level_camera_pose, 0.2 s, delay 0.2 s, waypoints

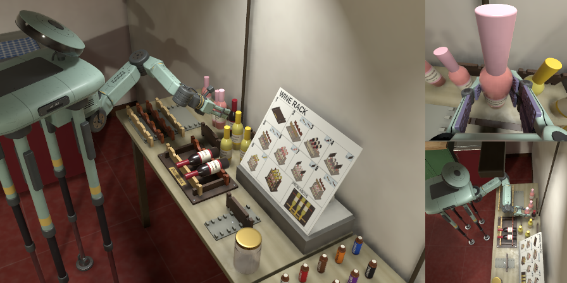R 52 1076 1656, 66 58 47, 58 1 -82, 49. Base. Camera 1238, 1 60 80, 100 -1 0
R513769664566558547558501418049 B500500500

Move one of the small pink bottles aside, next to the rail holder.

R493759674560563550562502422038
